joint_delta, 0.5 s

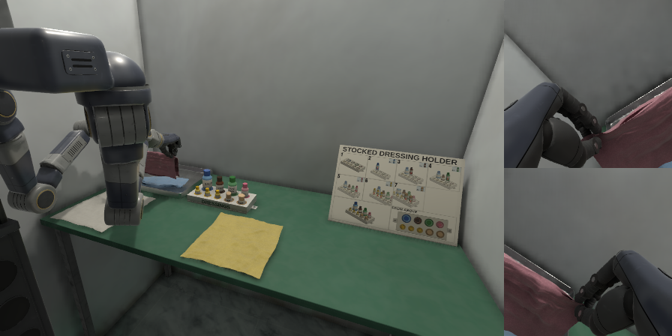R joints -51 30 19 85 -45 -56 34, 595 45 183, 49 -1 -87, 87 0 49, 0, tips 15 32 124, 23 45 124, 6 45 125, -10 43 56, -22 42 51. L joints 22 17 -13 102 13 -53 -9, 596 256 184, 49 -1 -87, -87 0 -49, 0, tips 16 -32 124, 24 -46 124, 6 -48 124, -10 -43 56, -22 -42 51. Torso joints 599. Base. Camera -319 -621 541, 89 29 -36, 32 -95 3

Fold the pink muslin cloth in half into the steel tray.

R587591501312467641532500t500509497i499496498m500496498r501500500l500500500 L477609472306492627535499t501492498i498503499m500503498r500500500l500501501 B500500500
